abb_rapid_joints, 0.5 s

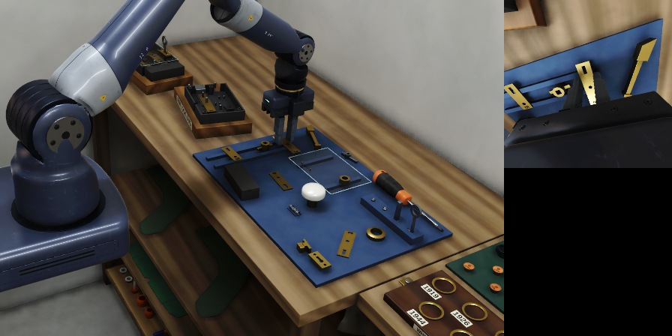R joints -10 56 66 0 57 -81, 607 94 28, 0 0 -100, 100 1 0, 21. Torso joints 526. Base. Camera -147 -972 755, 45 72 -53, 87 -50 7
MoveAbsJ [-9.7,56.3,66.2,0.2,57.3,-81.0], vmax, fine, tool0;
g_MoveTo 20.9;
Set_torso [526.5];
Set_base [0.0,0.0,0.0];

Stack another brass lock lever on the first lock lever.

MoveAbsJ [-12.4,51.3,66.7,0.1,61.9,-77.1], vmax, fine, tool0;
g_MoveTo 0.0;
Set_base [-0.2,0.1,0.0];
